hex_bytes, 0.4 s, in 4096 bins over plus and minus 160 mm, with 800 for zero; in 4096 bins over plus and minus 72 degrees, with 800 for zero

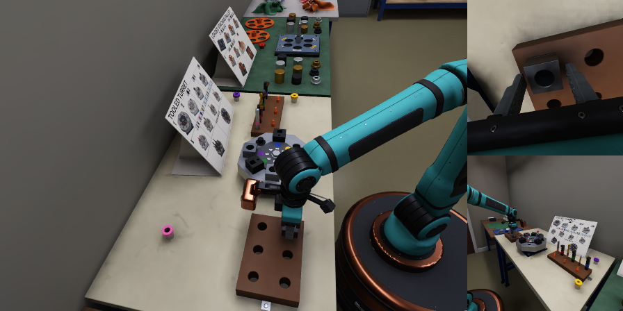R 106 702 440, 0 100 0, -22 0 -98, 58. Camera 1573, -5 69 72, 100 7 0

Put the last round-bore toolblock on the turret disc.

8027F9828804805800B5B
